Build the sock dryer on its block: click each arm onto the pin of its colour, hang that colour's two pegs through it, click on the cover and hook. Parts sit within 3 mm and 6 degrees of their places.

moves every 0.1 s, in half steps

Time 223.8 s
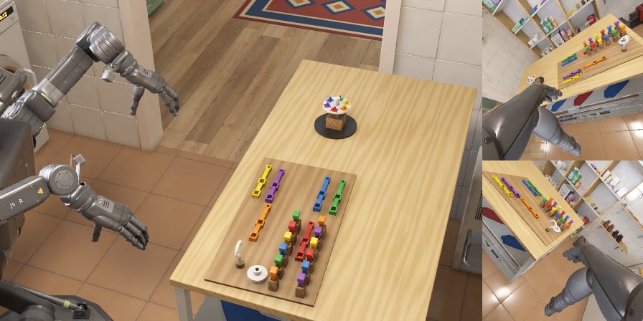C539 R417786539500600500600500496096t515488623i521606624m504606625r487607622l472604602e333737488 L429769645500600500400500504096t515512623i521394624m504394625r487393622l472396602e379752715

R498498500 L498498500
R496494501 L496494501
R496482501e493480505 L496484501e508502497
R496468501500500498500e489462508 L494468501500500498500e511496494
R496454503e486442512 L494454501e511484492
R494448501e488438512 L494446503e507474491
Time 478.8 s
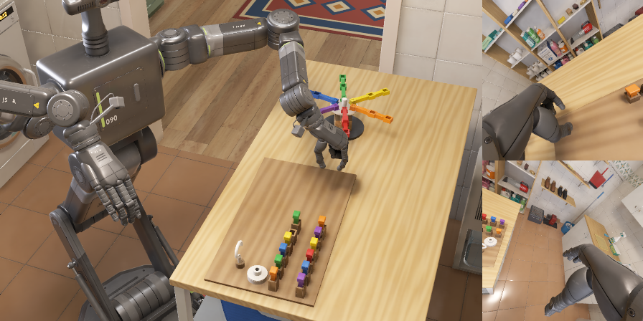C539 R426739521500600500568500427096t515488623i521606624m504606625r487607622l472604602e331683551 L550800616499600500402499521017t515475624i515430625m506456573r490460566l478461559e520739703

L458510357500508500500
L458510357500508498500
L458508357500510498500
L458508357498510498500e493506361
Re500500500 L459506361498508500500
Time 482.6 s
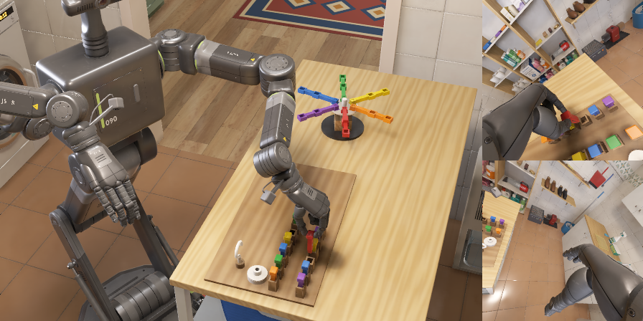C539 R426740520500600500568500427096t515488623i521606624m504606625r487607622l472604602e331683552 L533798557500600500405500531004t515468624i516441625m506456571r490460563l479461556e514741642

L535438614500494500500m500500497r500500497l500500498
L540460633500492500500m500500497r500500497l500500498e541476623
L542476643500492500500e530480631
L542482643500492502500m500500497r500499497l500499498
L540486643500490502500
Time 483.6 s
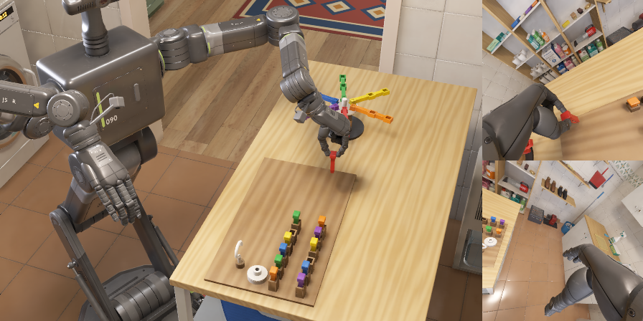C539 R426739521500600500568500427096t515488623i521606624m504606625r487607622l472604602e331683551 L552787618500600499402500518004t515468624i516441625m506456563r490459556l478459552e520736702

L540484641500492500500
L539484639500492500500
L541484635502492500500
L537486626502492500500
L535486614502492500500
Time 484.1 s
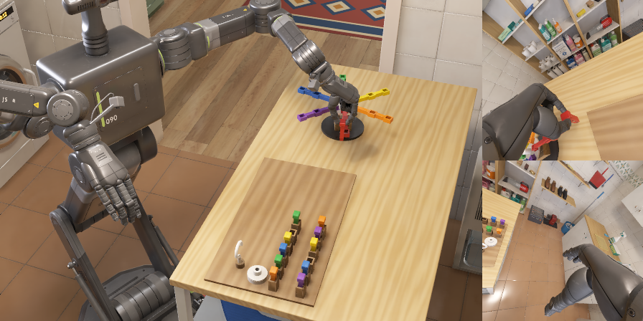C539 R426739521500600500568500427096t515488623i521606624m504606625r487607622l472604602e331683551 L562784653500600500401500511005t515468624i516441625m506455563r490457556l478458551e508739727

L529490601
L524496583500496500500
L519506568
L513516542
L506524521502498500500
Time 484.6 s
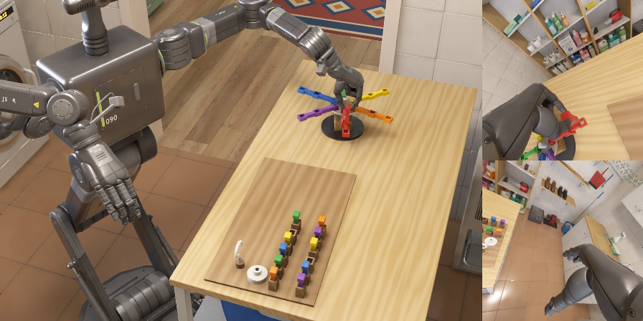C539 R426739521500600500568500427096t515488623i521606624m504606625r487607622l472604602e331683551 L567785669500600499400500508005t515468624i516441625m506455563r490457556l478458551e499741738

L501518506
hold
hold
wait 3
L497498494
L497498492
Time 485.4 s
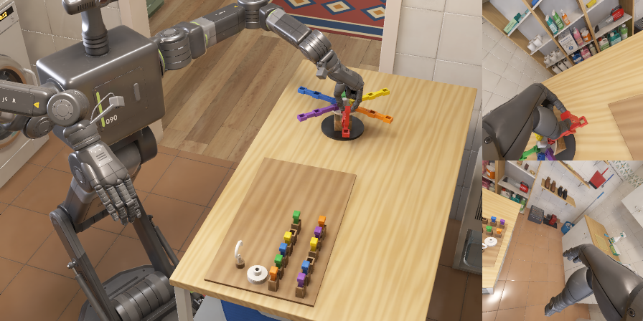C539 R426739521500600500568500427096t515488623i521606624m504606625r487607622l472604602e331683551 L567787670500600500400500507005t515468624i516441625m506455563r490457556l478458551e499741738

hold
L499498496
hold
hold
L500506498498500500500
L500512498498498502500
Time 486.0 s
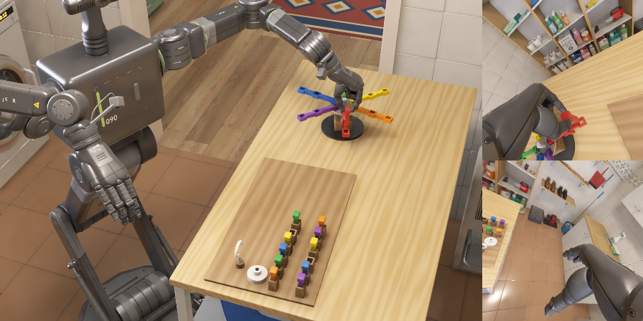C539 R426739521500600500568500427096t515488623i521606624m504606625r487607622l472604602e331683551 L567787669500600500400500508005t515468624i516441625m506455563r490457556l478458551e499741738

L500518500
L498520498
L498526498
L498532498
L500540498
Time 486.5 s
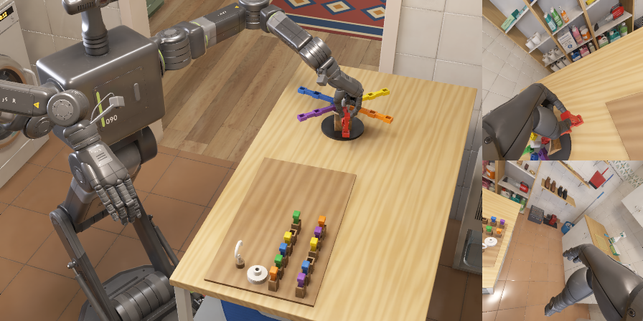C539 R426739521500600500568500427096t515488623i521606624m504606625r487607622l472604602e331683551 L567792669499600499400499507005t515468624i516441625m506455563r490457556l478458551e499741738

L500544498
L500544498
L500540500
L500528498
L498520498
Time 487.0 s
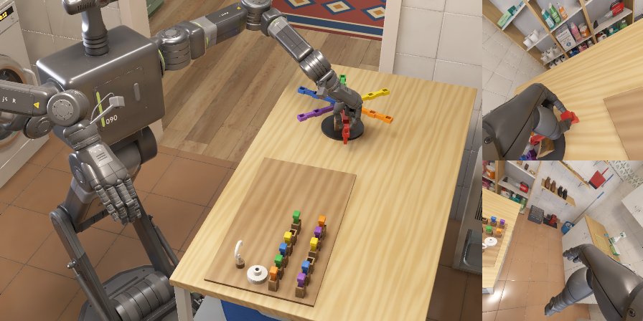C539 R426739521500600500568500427096t515488623i521606624m504606625r487607622l472604602e331683551 L567803669499600499400499507005t515468624i516441625m506455563r490457556l478458551e500741737

hold
hold
hold
Lt502491497i502509497
L500494498t500497499i500503499
L500492498t500501500i500499500
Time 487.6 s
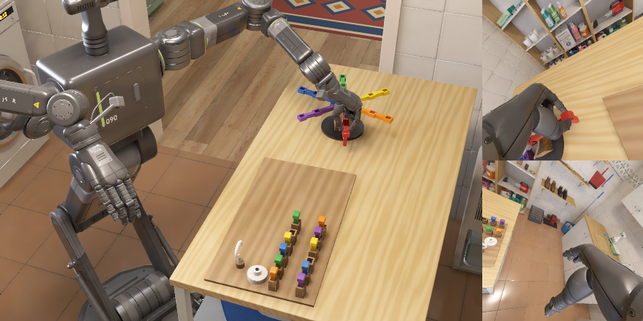C539 R426739521500600500568500427096t515488623i521606624m504606625r487607622l472604602e331683551 L567805669499600499400499507005t516468624i516441625m506455563r490457556l478458551e500741736

L500486498t500501500
L497474496t500502500i500498500
L496460490t500502500i500498500
L488458465500502500500t500505500i499493500m500500502r500501501l500501501
L481468436500504500500t500505500i499493500r500501502
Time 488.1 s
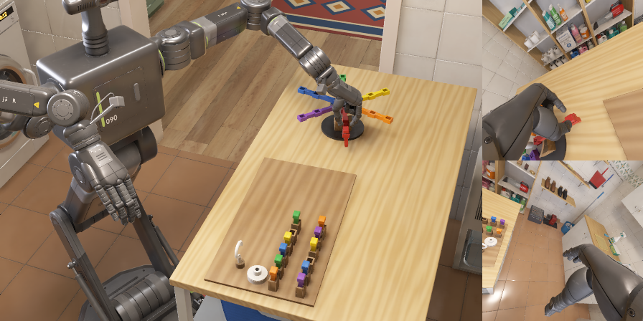C539 R426739521500600500568500427096t515488623i521606624m504606625r487607622l472604602e331683551 L567799668499600499400499507010t515471624i516438625m506455563r490457556l478458551e501740736

L472486401500506500500m500501507r500502506l501502505
L466502382502508500500i500497500m500501504r500501504l501501504
Re500502500 L462512366502512500500m500501507r500503504l501502504e561492415
L459514359502512498500m500500505r500502503l501502503
L458510357500514498500m500500505r500501503
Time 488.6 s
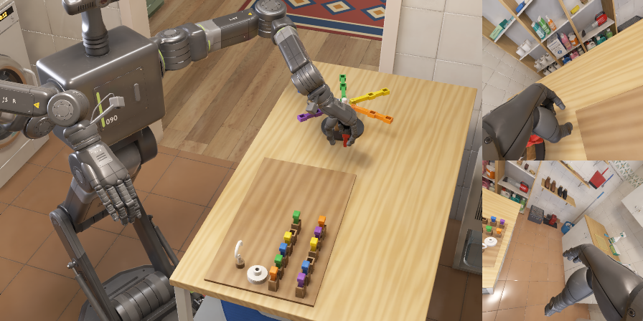C539 R426740521500600500568500427096t515488623i521606624m504606625r487607622l472604602e331683551 L559799641499600500401499514017t515476624i515430625m507457571r490461562l479462557e513739720

L456514357500514500500r500500502l500500502
L458514357500514500500r500500502
L459514361502512498500r500500502e536498374
L459512365500512498500r500499501l500499501e526496374
L461512373500512498500r500499501
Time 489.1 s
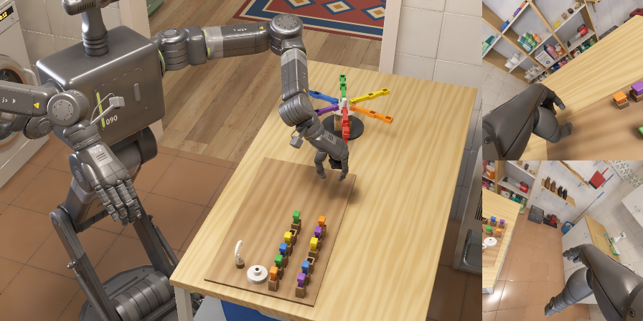C539 R426739521500600500568500427096t515488623i521606624m504606625r487607622l472604602e331683551 L549802607500600501403500524017t515476624i515430625m507457574r490461565l479462559e523739691

L465510386500510500500
L469510400500508500500
L475514419500506500500
L479520437
L485526460
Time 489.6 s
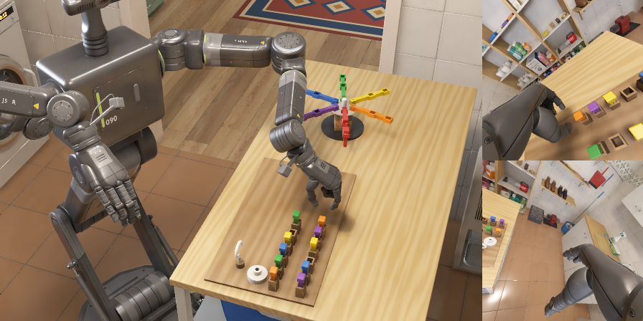C539 R426740520500600500568500427096t515488623i521606624m504606625r487607622l472604602e331683551 L542806585500600502405500531017t515476624i515430625m507457574r490460566l479461559e523741670

L493526481498502498500e496510478
L497518496e499502494
hold
hold
hold
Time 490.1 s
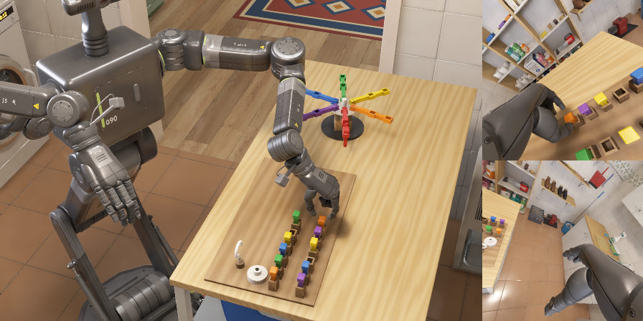C539 R426740521500600500568500427096t515488623i521606624m504606625r487607622l472604602e331683551 L542810582501600501405501531017t515476624i515430625m507457574r490460566l479461559e522742667

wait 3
L499498504
hold
L499498504
hold
hold
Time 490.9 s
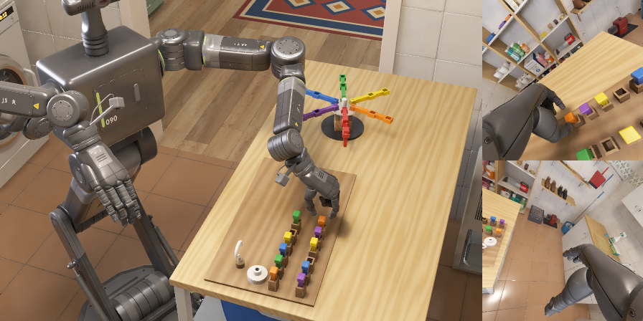C539 R426740520500600500568500427096t515488623i521606624m504606625r487607622l472604602e331683551 L542810582501600501405501531017t515476624i515430625m507457574r490460566l479461559e522742667

L498510502500502500500t500496501i500505500
L499522504
L499526504498502500500t500496500i500505500
L500518502t500494500i500506500
L500506502i500505500
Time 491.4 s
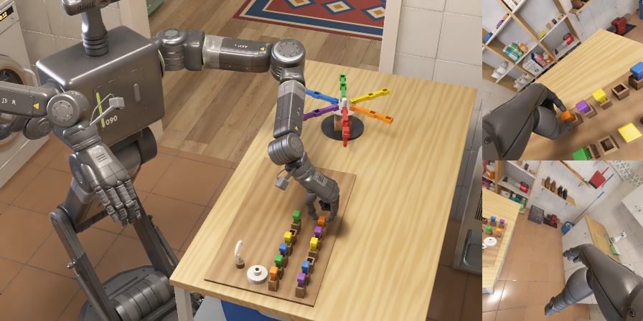C539 R426740520500600500568500427096t515488623i521606624m504606625r487607622l472604602e331683551 L542814582501600500405501532009t515471625i515436626m507457574r490460566l479461559e522745667

Lt500495500i501506500
hold
L498494502t500495498i501506498
L498480502t501490496i501510496m500500497r500500497l500500498
L498460502t501486495i502513495l501500497
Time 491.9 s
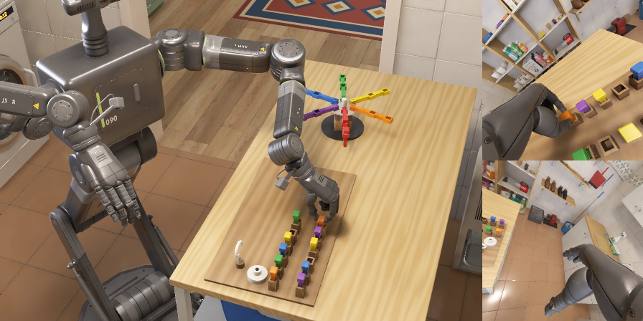C539 R426740520500600500568500427096t515488623i521606624m504606625r487607622l472604602e331683551 L542814583501600500405501532005t515468624i516440625m507456573r490460565l478461559e522744668

L501434504i502512496m500500497r500500497
L504420513500498500500m500500497r500500497l501499497
L518426548500488500500m500500497r500500497e505462542
L534444584500478502500m500500497r500500497l500500498
L550462617500468502500m500500497r500500497l500500498
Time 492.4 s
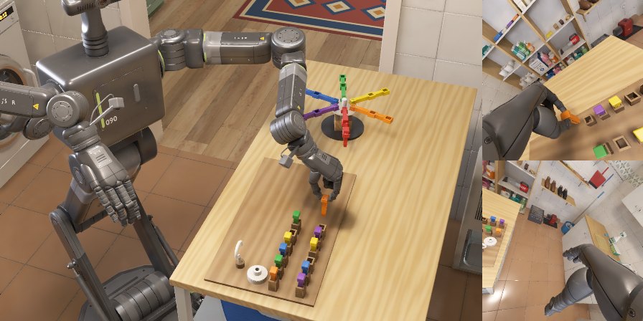C539 R426740520500600500568500427096t515488623i521606624m504606625r487607622l472604602e331683551 L544800587501600500404501528004t515467624i516440625m507456569r490460561l479460555e523737675

L556472629500462500500
L557478635500458500500m500500497r500499498l500499498
L557478635502454500500e488492585
L555478635502452500500t502488497m500500497r499499498e485490580
L554478631502450500500
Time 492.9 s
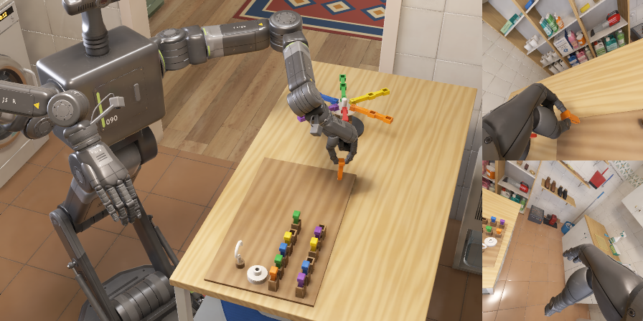C539 R426739521500600500568500427096t515488623i521606624m504606625r487607622l472604602e331683551 L559793620500600500400500492004t515467624i516440625m507456564r490459557l479459552e521736697

L554478631500450500500m500499498r499499499l500499499
L556478633500450500500
L556478633500450500500
L556478633500450500500r500498499
L554478631500450500500
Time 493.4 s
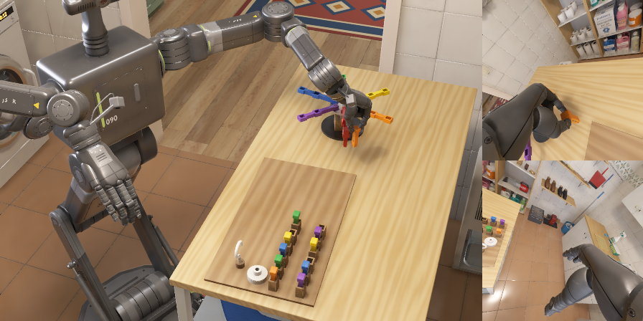C539 R426739521500600500568500427096t515488623i521606624m504606625r487607622l472604602e331683551 L572789652500600499412500453004t516467624i516440625m507455562r490458556l478458551e517737712

L554478629502452500500
L553480625502456500500e483496529
L550480617502462500500
L544482606500468500500
L538486593500474500500
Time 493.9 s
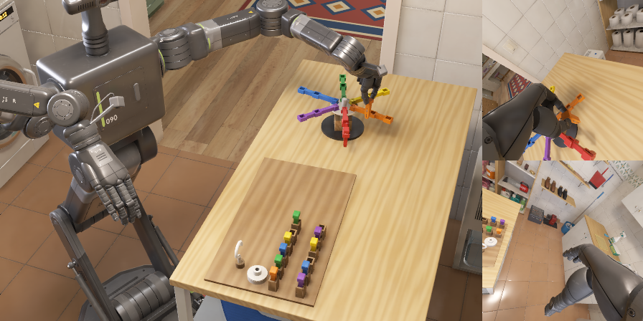C539 R426739521500600500568500427096t515488623i521606624m504606625r487607622l472604602e331683551 L584785678500600500431500428005t516467624i516440625m507455562r490457556l478458551e513737719

L531492576500478500500
L524502561502484500500
L517514540502490498500
L509522521
L501516508500498500500
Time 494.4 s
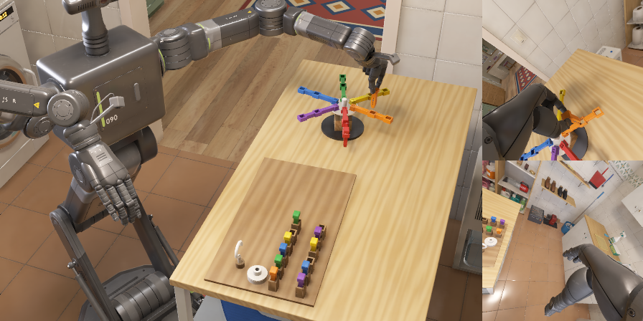C539 R426739521500600500568500427096t515488623i521606624m504606625r487607622l472604602e331683551 L591786694500600500442500419005t516467624i516440625m507455562r490457556l478458551e512738721

L498506500
hold
hold
hold
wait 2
L499496496
